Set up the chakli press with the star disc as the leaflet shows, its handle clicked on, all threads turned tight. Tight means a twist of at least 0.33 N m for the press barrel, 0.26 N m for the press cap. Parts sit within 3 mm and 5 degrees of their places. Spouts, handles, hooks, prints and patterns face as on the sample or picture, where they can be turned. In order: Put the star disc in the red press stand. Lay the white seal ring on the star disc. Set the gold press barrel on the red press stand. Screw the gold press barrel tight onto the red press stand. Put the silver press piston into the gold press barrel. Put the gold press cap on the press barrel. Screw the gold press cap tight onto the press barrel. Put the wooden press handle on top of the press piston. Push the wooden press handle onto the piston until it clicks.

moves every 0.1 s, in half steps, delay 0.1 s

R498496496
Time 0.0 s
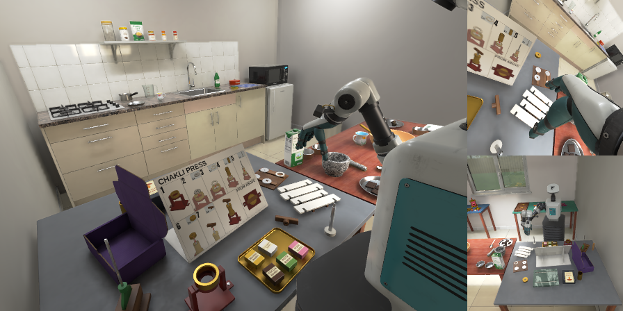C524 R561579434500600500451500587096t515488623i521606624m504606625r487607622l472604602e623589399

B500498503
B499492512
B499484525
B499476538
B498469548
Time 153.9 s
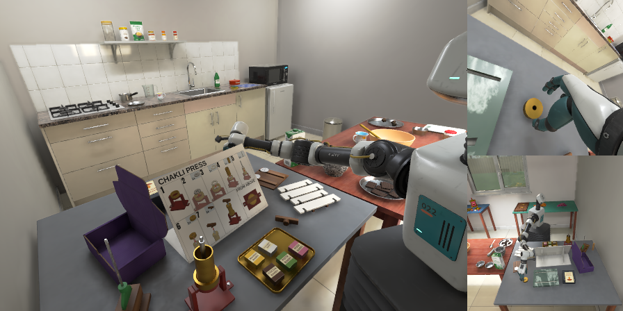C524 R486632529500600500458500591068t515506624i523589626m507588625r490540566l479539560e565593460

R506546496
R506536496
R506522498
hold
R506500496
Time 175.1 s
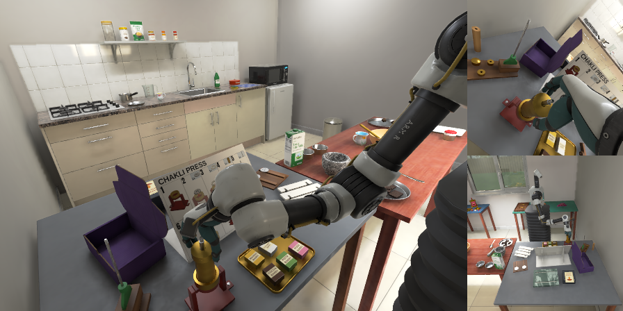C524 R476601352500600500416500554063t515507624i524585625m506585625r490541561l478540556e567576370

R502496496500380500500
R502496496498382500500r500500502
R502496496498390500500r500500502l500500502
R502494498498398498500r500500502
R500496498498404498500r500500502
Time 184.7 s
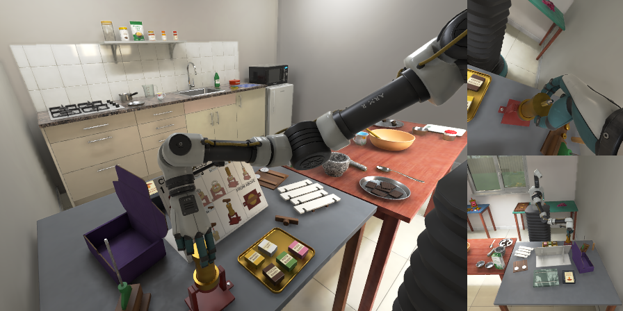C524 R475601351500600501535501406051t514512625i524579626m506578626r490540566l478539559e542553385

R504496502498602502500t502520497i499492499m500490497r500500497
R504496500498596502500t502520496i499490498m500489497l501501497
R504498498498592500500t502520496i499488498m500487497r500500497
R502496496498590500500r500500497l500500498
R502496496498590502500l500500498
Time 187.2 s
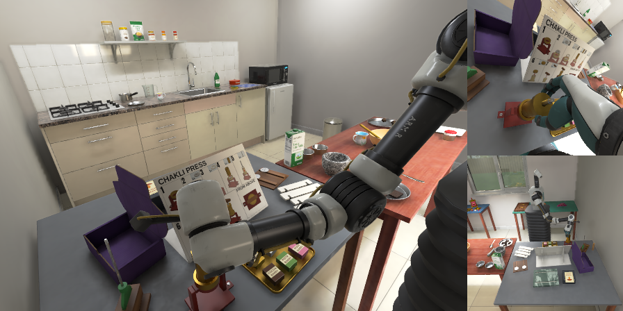C524 R476601352500600500483500599049t514514624i524578626m506579626r490543556l478542551e555570350

R502496498502444500500t501493500i500506500m500507500r500499502l500499502
R502496500502412500500t501495500m500506499r500499504l500499503
R504496500500390500500t501498500m500503499l501497504
R504496502500382500500r500499506l501499505
R504496500500380500500
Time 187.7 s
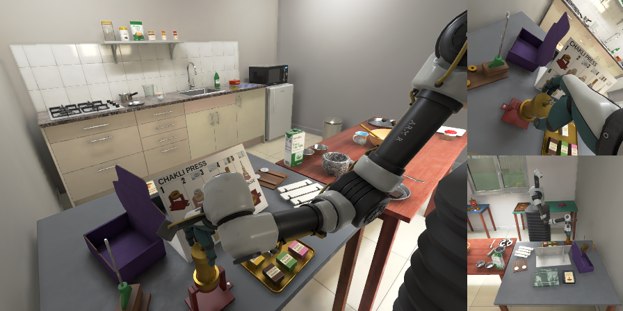C524 R475601351500600500434500575063t514508624i524585626m506586625r490541559l478540554e564575361

R502496500500380500500r500500504l500500503
R502496498500380500500r500500502
R502496498498380500500r500500502l500500502
R502496496498386500500
R502496498498394500500l501500501
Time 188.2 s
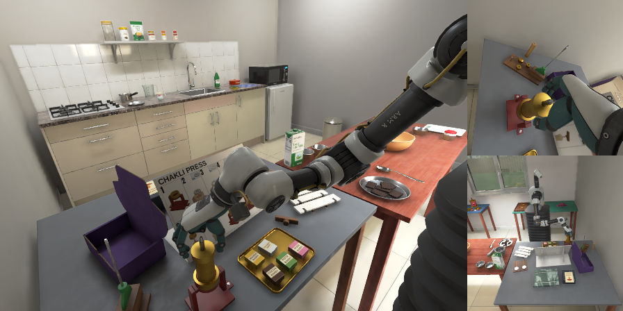C524 R476601352500600501401500484062t515508624i524585625m506586625r490540565l478539558e569567394

R502496498498402500500
R500496500498408498500
R498496500500412498500
R498496500500410498500
R500496498500408500500
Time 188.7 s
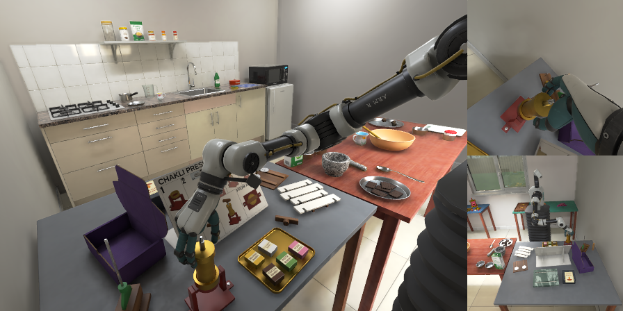C524 R476601352500600501445501416062t515508624i524585626m506586625r490540566l479539559e559552408

R500496498498404500500
R502496498500396500500
R502496498500388500500
R504496496500402498500
R504496496500428498500
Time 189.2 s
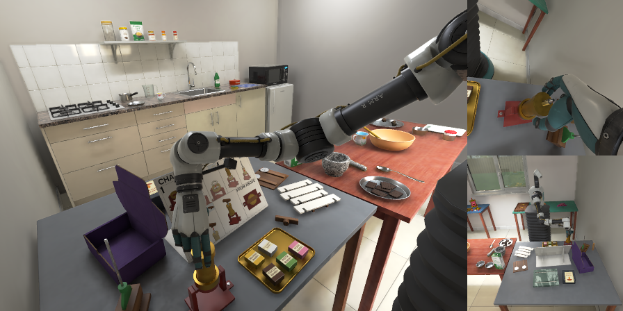C524 R475601352499600500526501403062t515508624i524585625m506586625r490540566l479539559e544553389

R504496498502460500500
hold
R504496502502496500500
hold
hold
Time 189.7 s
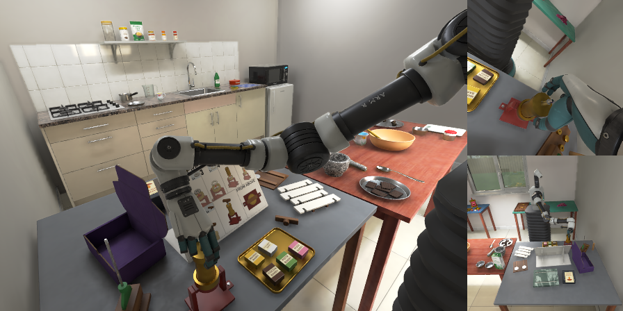C524 R475601351500600500557500418062t515508624i524585625m506586625r490540566l479539559e537551377

hold
Rt500505500i500495500m500495500
R504496500500504502500
R504496500500510502500t500505500m500495500
R504496502500520500500t500504500i500495500m500495500
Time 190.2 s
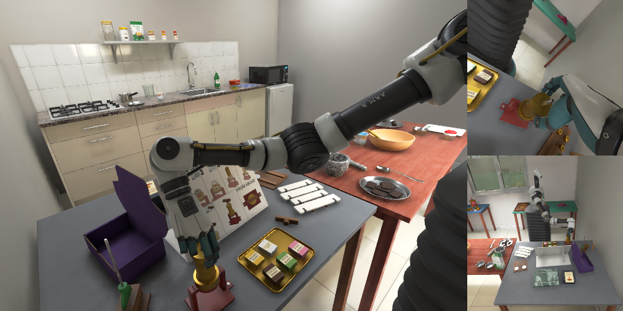C524 R475601351500600500556500417056t515511624i524582626m506582625r490540566l479539559e537551377

R502496500500540500500t501499500i500495500m500495500
R504496502500560500500i500495500m500495500
R504496502500584500500t501501500i499499500m501500500
R502496504500600500500t501510499i499496499m500497499r500500499l500500499
R502496502500602502500t501518498i499492499m500493498r500500497l500500497
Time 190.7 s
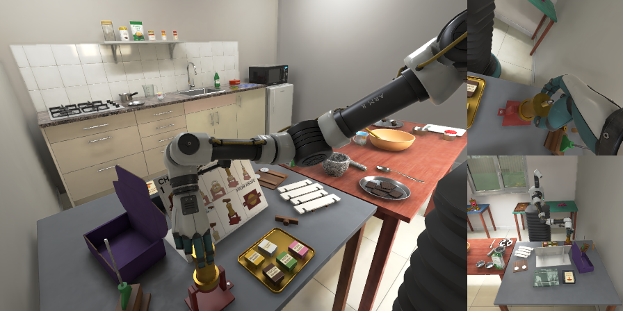C524 R475601351500600501521501402052t515511624i524578626m506578625r490540566l479539559e545553390

R502498500500598502500t502521497i499489498m500490498
R502498498498592502500t501518497r500500497
R502496498498590502500t502519497i498487498m500488497r500500497l501501498
R502496498498590502500l501501498
R502498498500594502500r500500497l501501498
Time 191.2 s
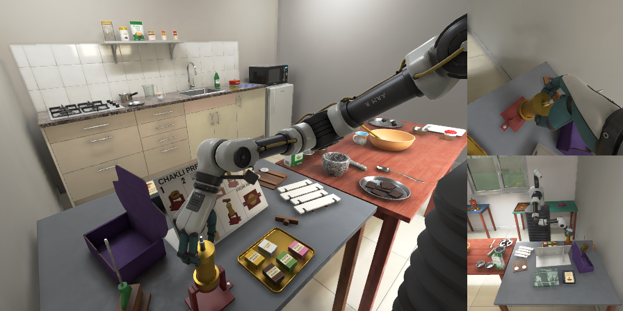C524 R476601352500600501444501417048t514515624i524578625m506578625r490540562l479539556e559552408

R502498498500598502500t502520497r500501497l500500498
R502496498500604502500
R502496498500612502500r500501497l500500498
R502498498500618502500
R502498498502622500500
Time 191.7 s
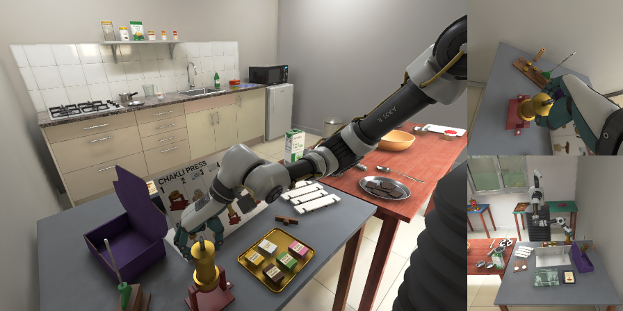C524 R476601352500600500401500487048t514515624i524578625m506578625r490541558l479540553e569567394

R502498498502622500500r500501499l500501499
R502498498502624500500
R502498498502622500500
R502496498502622500500r499501499l500501499
R502496496502610500500
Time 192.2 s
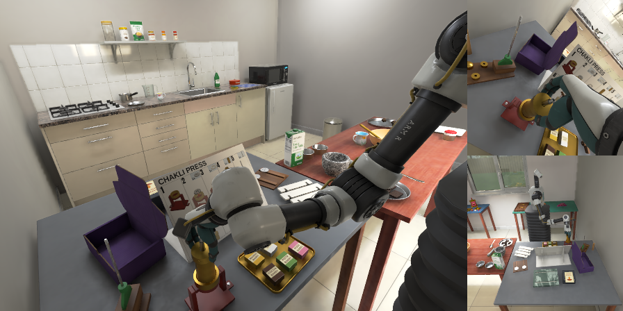C524 R476602352500600499437501577048t514515624i524577625m506577625r490542557l478541552e564575361

R502496496502570500500
R502496498502530500500
Rt505521497i499489499r500501500
hold
Rt505520497i499490499m500490498
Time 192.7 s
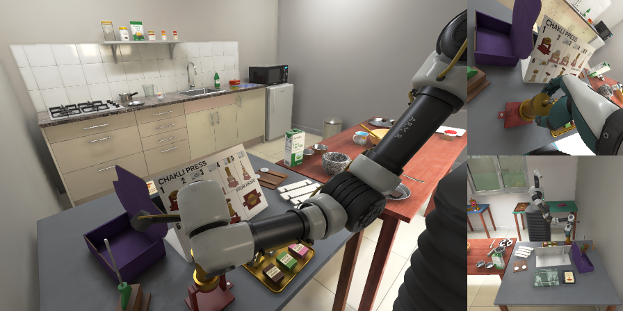C524 R476601352499600500483500599048t513515624i524577625m506577625r490542556l478542551e555570351

Rt501510499i499495499m500495499
R502498498502498500500t499500500i500500499m500501500r500499500
R502498498502486500500t499497500i500502500m500502500
R502496498500472500500t499496500i500504500m500504500
R502496498500444500500t500494500i500506500m500506500r500499502l500499502
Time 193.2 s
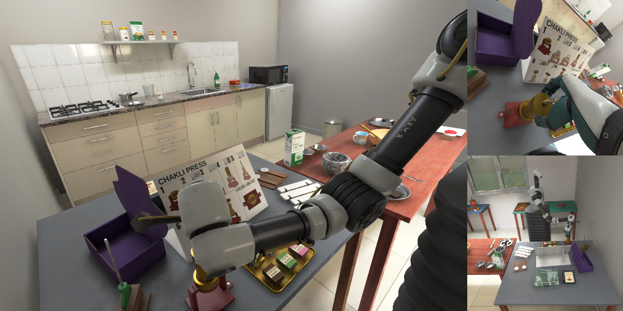C524 R476602352500600500480500598051t514513624i524579625m506579625r490542556l478542551e556570351

R502498500500412500500t501495500m500507500r500499503l500499503
R504498500500390500500t501498500m500504500r500499507l501498506
R504496502500382500500t501500500m500501500r500499506l501499503
R502494500500380502500m500499500
R502496500500380502500t501500500r500500502l500500502
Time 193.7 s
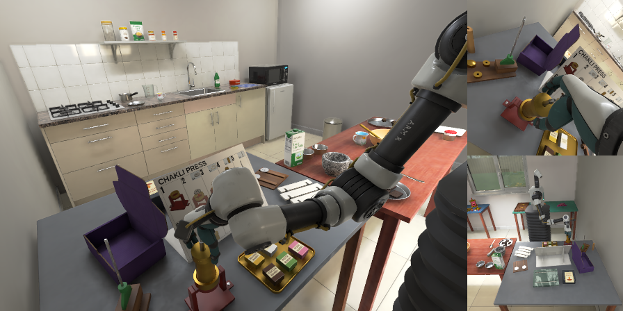C524 R476602352500600500420500560062t514508624i524585625m506586625r490540562l478540556e567576367

R502496498500380500500r500500502
R502496498500380500500r500500502
R502496496498386500500r500500502l500500502
R502496498498394498500
R502496498498402498500
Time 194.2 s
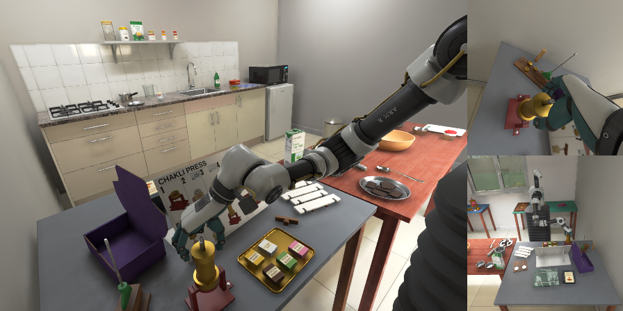C524 R476602352500600501406500466062t515508624i524585625m506585625r490540565l478540558e568563400

R500496498498408498500l501499501
R500496498498410500500
R500496500500410500500
R500494500500408500500
R500494498500404498500
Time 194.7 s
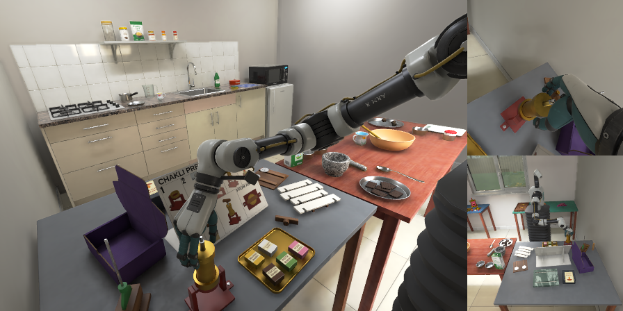C524 R476602352500600501459501409062t515508624i524585625m506585625r490540566l479539560e557551406

R500496498500396498500
R502496498500390500500
R502496496500404500500
R504496496500426498500
R504496498502458498500
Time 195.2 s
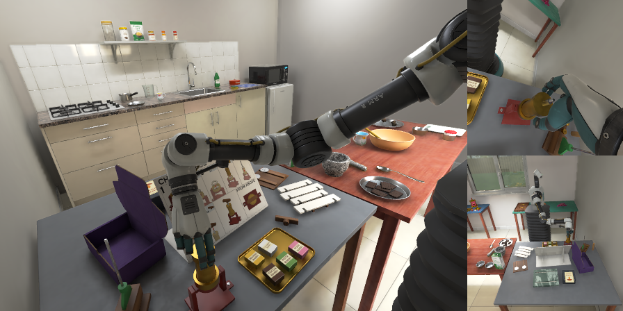C524 R475602352499600500541500409062t515508624i524585625m506585625r490540566l479539560e541552384

hold
hold
R504496502
hold
hold
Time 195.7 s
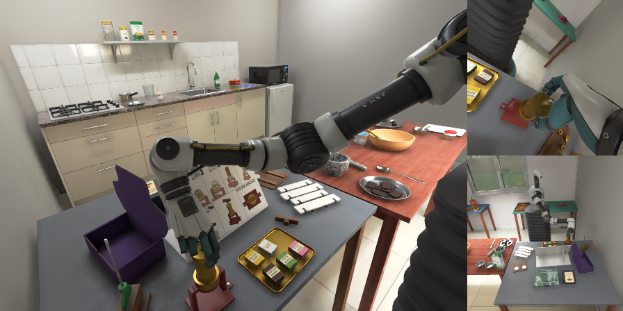C524 R475601352500600500557500418062t515508624i524585625m506585625r490540566l479539560e537551376

Rt500505500i500495500m500495500
R504496500500504502500
R504496500500510502500t500505500i500495500m500495500
R504496502500520500500t500504500i500495500m500495500
R504496500500538500500t500499500i500495500m500495500
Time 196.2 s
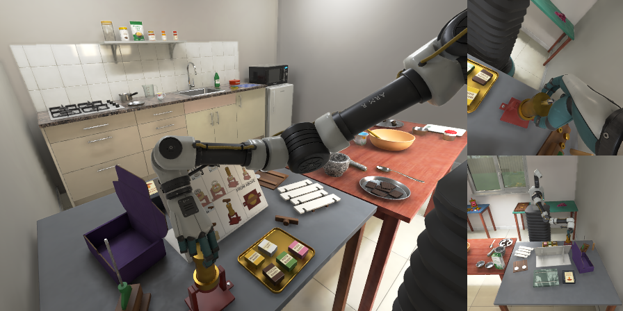C524 R475602351500600500553501415053t515512624i524580625m506580625r490540566l479539560e538551378

R504498500500560500500i499500500m500498500
R502498502500584502500t501507499i499497500m500497499r500500499l500500499
R502498504500600500500t502517498i499495499m500495498r500500497l500500497
R504496502498602500500t502521497i499490499m500491498l501500497
R504496500498596500500i499489498m500489497r500500497
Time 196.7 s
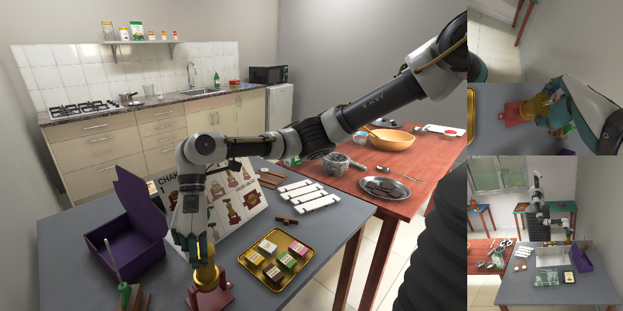C524 R475602352500600501494501400049t514515624i524579625m506579625r490540564l479539558e548553395

R504498498500592502500t502519497i499487498m500487497r500500497l501501498
R504498496500592502500l500500498
R504496496498590502500r500500497l500500498
R504498498498592502500r500500497l500500498
R502498498498598502500
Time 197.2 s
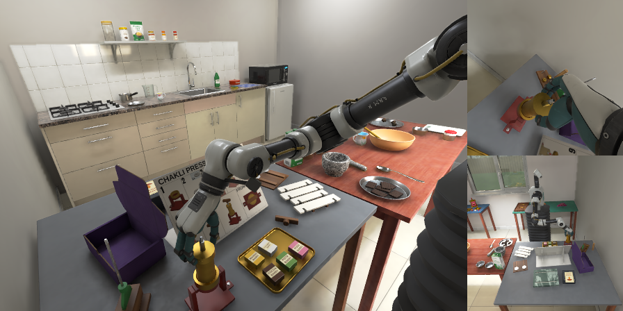C524 R475601352500600500426501432048t513515624i524578625m506578625r490540560l479539555e561553408

R502498496500606502500r500501497l500501498
R502498496500612502500
R502498496500618502500
R502498498500622502500t504520497m499489498r499501499l500501499
R502498496502622500500
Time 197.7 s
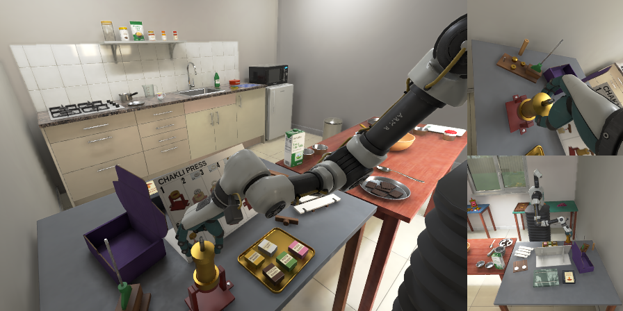C524 R476602352500600499402500518048t513515624i524578625m506578625r490541557l479540552e570571387

R502498496502622500500
R500498496502622500500r500501499l500501499
R500498496502622500500
R500498496502608500500
R502498496502570500500
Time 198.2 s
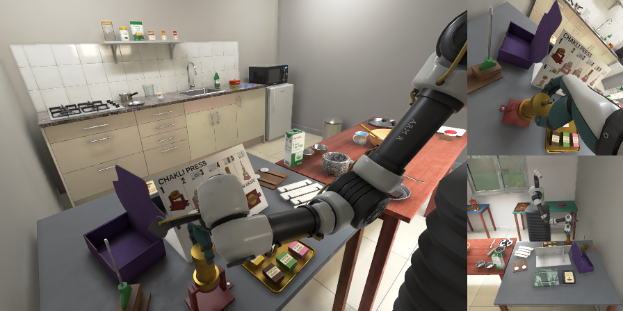C524 R476602352500600499463501593048t514515624i523578625m505577625r490542556l478542551e561574356

R502498496502530500500
hold
hold
R500498496502498500500t503514498i499492499m500492498r500501500
R500498496502494500500t501504500i500498500m500498500r500501500
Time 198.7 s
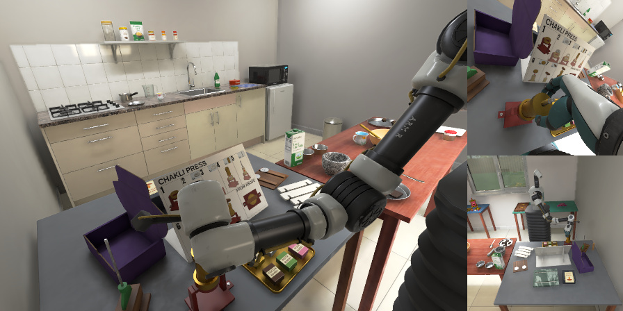C524 R476602352500600500483500599048t514515624i523578625m505577626r490542556l478542551e555570350

R500498496502482500500t500499500i500501500m500501500r500499500
R500498498500464500500t500497500i500503500m500503500r500499500
R500498498500430500500t500495500i500505500m500506500
R502498498500400500500t501494500i500507500m501507500r500499502l500499501
R504496500502384500500t501496500i500504500r500499506l501498505
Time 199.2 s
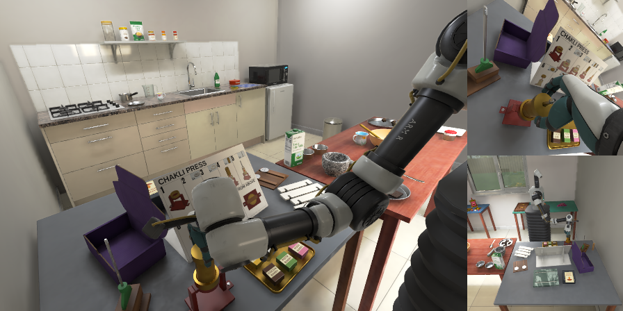C524 R475602351500600500452500588056t513511624i523582625m505582626r490542556l478542551e560573354

R504494500500380500500t501499500m501502499r500499505l501497505
R504496500500380502500l501498506
R502496500500380500500m500499500r500500502l500500503
R502496498500380500500r500500502l500500503
R502496498498382500500r500500502
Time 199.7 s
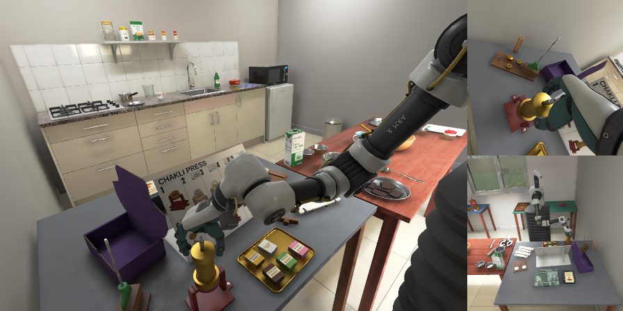C524 R475602352500600501400500506062t514508624i523585625m506586625r490540562l478539558e570573383

R502496498498388500500r500500502
R502496498498398500500r500500502
R500496498498404498500r500500502l501500501
R500496500500410498500r500500502
R498496500500412500500
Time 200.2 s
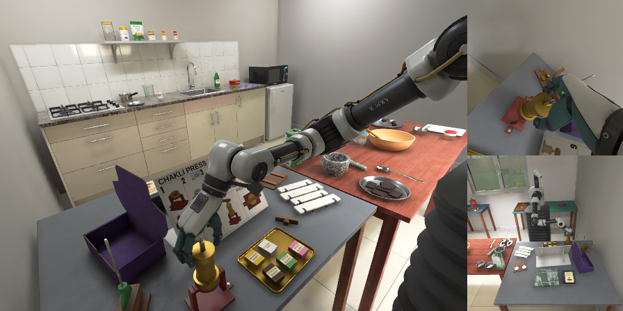C524 R476602352500600501433500426062t514509624i523585625m506585626r490540565l479539559e563555407

R500496500500410500500
R500496498500406498500
R500494498500400498500
R500496496500392500500
R502496496498394500500
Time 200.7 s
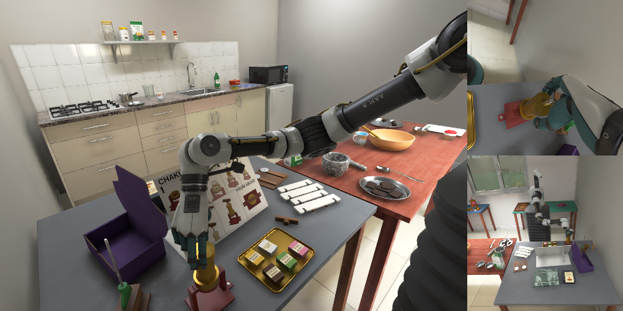C524 R475602352500600501505501400062t514509624i523585625m506585626r490540566l479539560e550553397

R504496496500412498500
R504496498502440498500
R504496500502470500500
hold
R506496504502498500500
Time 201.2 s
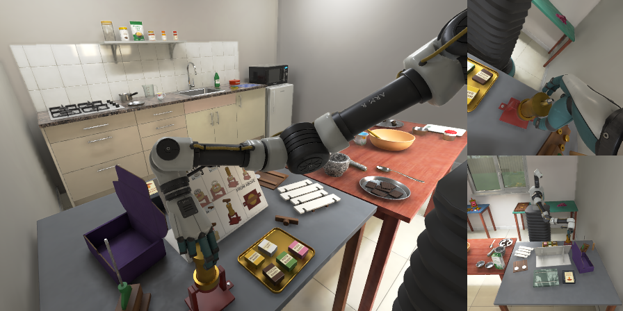C524 R475602351500600500557500418062t514509624i523585625m506585626r490540566l479539560e537551377

hold
hold
R502496498500502500500t501504500i500496500m500496500
R502496498500504500500t501505500i500495500m500495500
R502496500500510502500i500495500m500495500
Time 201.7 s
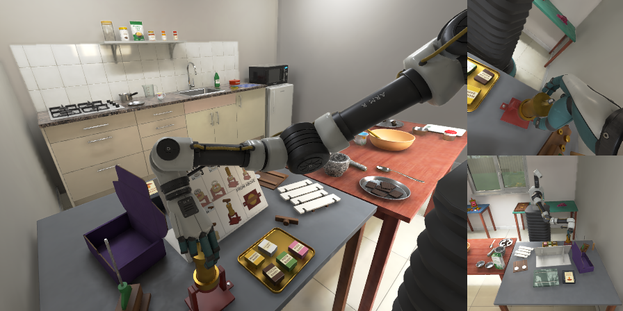C524 R475602351500600500556500417058t515510624i523583625m506583626r490540566l479539560e537551376

R504496500500518502500t500503500i500498500m500498499
R504496500500538500500t501512499i500494500m500494499r500500498l500500498
R504496500500560500500t501522497i499490499m500490498r500500497l500500497
R504498502500584500500t502523496i499489499m500490498
R504498502500600502500t502518497i499490499r500500497l501500497
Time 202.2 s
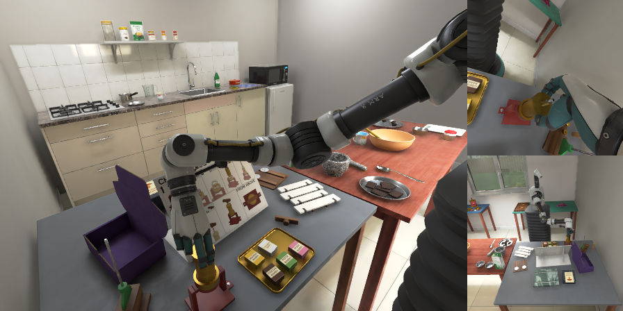C524 R475602351500600501535501406049t514515624i524579625m506578625r490540564l479539558e542553385

R504498500498604502500t502512499i500493499m500494499r500500497
R504498498498598500500t502507499i500495499m500496499l501501498
R504498498498592500500t503505500i500496500m500497500r500500497l500500498
R504498498498588500500t503504500i499497500l500500498
R504498498500588502500t503504500m500498500r500501498l500501499
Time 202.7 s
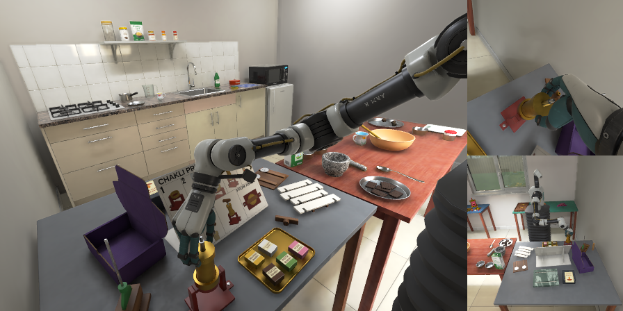C524 R475602352500600501449501414049t513515624i524580625m506579625r490540560l479540554e557552406

R504498496500592502500t503502500i499498500r499501500l500501500
R504498496500600502500r499501502l500500502
R502498496500604502500m500498500r500500503
R502498496500612502500r500500503l500499503
R502498496500618500500
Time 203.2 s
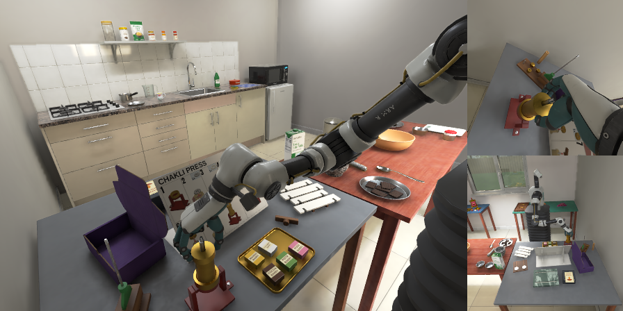C524 R476602352500600500403500477050t514514624i523580626m506579626r490541561l479540555e568563400

R502498496502624500500t503503500
R500498496502624500500m500498499
R500498496502622500500
R500498496502622500500l501500499
R500498496502620498500t502505500i500497500
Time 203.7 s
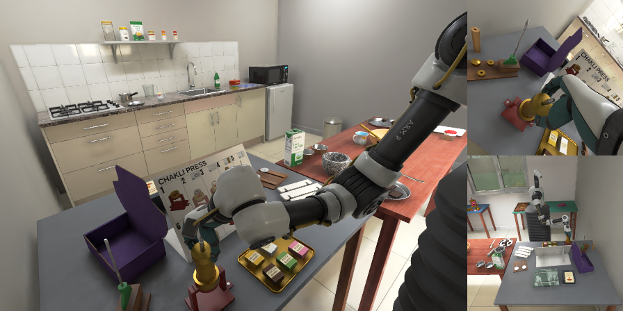C524 R476602352499600499429500571050t514514624i523580626m506579625r490541563l478539557e567576366

R500498496502610500500t502506500m501498500r500500499
R502496496502572500500t502507500m501497500r500500498l500501498
hold
Rt504505499
Rt504504499m500497499
